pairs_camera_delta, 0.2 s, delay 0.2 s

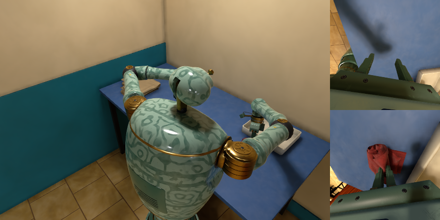R 502 179 1257, -7 95 30, 48 -23 85, 8. L 117 -23 1307, 12 77 63, 92 -32 22, 60. Base. Camera 1778, -4 -80 -61

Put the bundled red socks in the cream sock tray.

R: position x=+5 y=+6 z=+8 rotation rx=-0.2 ry=-4.0 rz=+2.9 grip=-3 | L: position x=+0 y=+0 z=+0
